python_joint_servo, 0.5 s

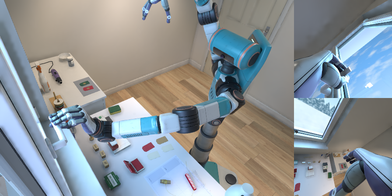R joints 154 -5 -104 37 -62 101 -139, 447 59 1620, 0 0 -100, 100 0 0, 93, tips 15 -10 122, 21 103 119, 4 105 123, -13 105 119, -28 101 98. L joints -66 133 37 50 -32 -73 144, 693 607 1468, 69 68 25, 18 18 -97, 14, tips 15 -33 123, 21 -63 123, 4 -61 124, -13 -62 120, -28 -60 107. Torso joints 507. Camera 366 976 1947, 8 -74 -66, -99 -15 5
right.servo_j([2.686, -0.081, -1.814, 0.647, -1.081, 1.766, -2.421])
right.gripper.move(0.093)
right.move_thumb(0.015, -0.010, 0.122)
right.move_index(0.021, 0.103, 0.119)
right.move_middle(0.004, 0.105, 0.123)
right.move_ring(-0.013, 0.105, 0.119)
right.move_little(-0.028, 0.101, 0.098)
left.servo_j([-1.147, 2.329, 0.654, 0.868, -0.558, -1.273, 2.511])
left.gripper.move(0.014)
left.move_thumb(0.015, -0.033, 0.123)
left.move_index(0.021, -0.063, 0.123)
left.move_middle(0.004, -0.061, 0.124)
left.move_ring(-0.013, -0.062, 0.120)
left.move_little(-0.028, -0.060, 0.107)
torso.move(0.507)

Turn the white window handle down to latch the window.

right.servo_j([2.678, -0.104, -1.817, 0.608, -1.084, 1.773, -2.438])
left.servo_j([-1.182, 2.435, 0.380, 0.741, -0.370, -1.286, 2.667])
left.gripper.move(0.000)
left.move_thumb(0.020, -0.069, 0.102)
left.move_index(0.020, -0.042, 0.116)
left.move_middle(0.005, -0.047, 0.116)
left.move_ring(-0.012, -0.052, 0.117)
